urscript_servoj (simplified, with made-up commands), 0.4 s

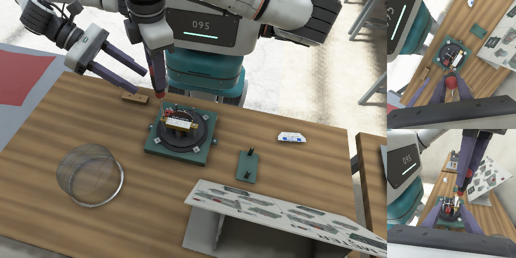R joints 115 83 -98 128 -37 61 131, 325 -134 1107, 2 83 -56, 100 -3 0, 56. L joints 123 0 -81 78 -59 105 -147, 355 -61 1160, 0 0 -100, 78 63 0, 29. Torso joints 338. Base. Camera 747 111 1586, -53 -11 -84, -22 97 1
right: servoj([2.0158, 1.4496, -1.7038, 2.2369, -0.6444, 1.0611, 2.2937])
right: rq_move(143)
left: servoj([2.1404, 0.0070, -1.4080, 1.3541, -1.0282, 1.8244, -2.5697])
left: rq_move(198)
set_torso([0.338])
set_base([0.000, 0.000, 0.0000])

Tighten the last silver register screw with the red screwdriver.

right: servoj([2.0179, 1.4521, -1.7024, 2.2413, -0.6449, 1.0609, 2.2966])
left: servoj([2.1682, -0.0042, -1.3972, 1.3176, -1.0119, 1.8519, -2.5410])
left: rq_move(218)
set_base([0.000, 0.000, 0.0001])
